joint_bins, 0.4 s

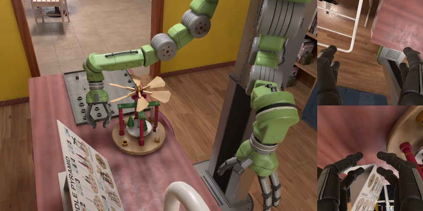R joints 1 17 29 44 60 -102 -138, 606 -93 86, 10 46 -88, -97 23 1, 26, tips 19 -21 146, 18 21 147, -18 21 147, -18 -21 147. L joints 50 -25 96 45 67 -156 123, 334 498 279, 0 1 -100, 27 -96 -1, 126, tips 18 74 147, 18 -74 147, -18 -74 147, -18 74 147. Torso joints 834. Base. Camera 743 812 879, -33 -72 -61, -92 38 4

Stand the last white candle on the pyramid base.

142 84 165 154 100 119 230 53 128 128 128 128 128 128 128 128 128 128 128 128 128 128 128 128 128 128 128 255 128 128 128 128 128 128 128 128 128 128 128 128 128 128 128 128
